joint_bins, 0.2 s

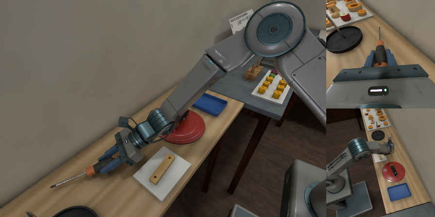R joints 12 48 27 103 105 30 26, 673 245 36, 47 75 -47, 85 -53 1, 33. Torso joints 482. Base. Camera 340 392 507, 44 -64 -63, -83 -55 -2

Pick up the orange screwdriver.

127 99 122 131 73 119 199 0 128 128 128 128
